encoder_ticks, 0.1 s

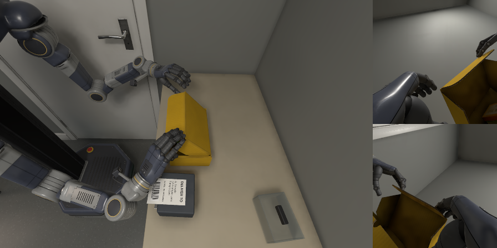R joints 19 24 -2 79 107 -62 -98, 604 -151 137, 74 62 -27, 6 33 94, 91, tips 16 -6 124, 21 99 125, 4 100 126, -12 98 121, -28 97 106. L joints 14 25 -11 94 78 -42 -69, 618 87 164, 75 -48 -45, -27 39 -88, 66, tips 15 -6 124, 21 -88 125, 4 -87 125, -13 -88 122, -27 -90 109. Torso joints 465. Base. Camera 622 -420 615, 3 60 -80, 100 0 3
2266,2322,2021,2948,3271,1340,929,91,16,-6,124,21,99,125,4,100,126,-12,98,121,-28,97,106,2209,2327,1918,3114,2940,1571,1260,66,15,-6,124,21,-88,125,4,-87,125,-13,-88,122,-27,-90,109,465,0,0,2048

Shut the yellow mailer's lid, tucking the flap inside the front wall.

2265,2324,2025,2933,3282,1334,918,86,15,-1,125,21,96,126,4,98,126,-12,95,121,-28,96,107,2231,2378,1894,3147,2718,1547,1508,66,15,-6,124,21,-88,125,4,-87,125,-13,-88,122,-27,-90,109,464,0,0,2048
